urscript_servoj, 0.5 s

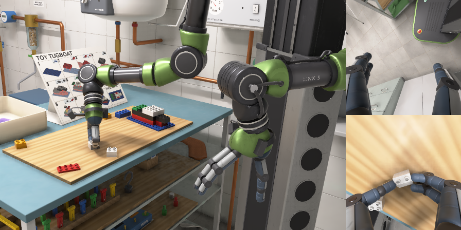R joints 30 -2 83 35 -102 61, 389 -331 19, 0 0 -100, -1 -100 0, 26, tips 0 -22 129, 12 22 130, -12 20 129. L joints 1 -50 136 0 -109 -1, 148 222 140, 28 0 -96, -96 0 -28, 126, tips 0 75 145, 12 -74 147, -12 -74 147. Torso joints 724. Base. Camera 470 819 529, -28 -90 -32, -96 28 5
servoj([0.5305, -0.0341, 1.4569, 0.6069, -1.7745, 1.0711]) # right
rq_move(203) # right
set_thumb([0.000, -0.022, 0.129]) # right
set_index([0.012, 0.022, 0.130]) # right
set_middle([-0.012, 0.020, 0.129]) # right
servoj([0.0145, -0.8777, 2.3725, -0.0070, -1.9103, -0.0160]) # left
rq_move(0) # left
set_thumb([0.000, 0.075, 0.145]) # left
set_index([0.012, -0.074, 0.147]) # left
set_middle([-0.012, -0.074, 0.147]) # left
set_torso([0.724])
set_base([0.000, 0.000, 0.0000])

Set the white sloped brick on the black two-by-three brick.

servoj([0.5439, -0.0541, 1.5270, 0.6116, -1.8182, 1.0966]) # right
rq_move(243) # right
set_thumb([0.000, -0.014, 0.126]) # right
set_index([0.012, 0.014, 0.127]) # right
set_middle([-0.012, 0.015, 0.128]) # right
servoj([0.0158, -0.8781, 2.3730, -0.0075, -1.9102, -0.0173]) # left
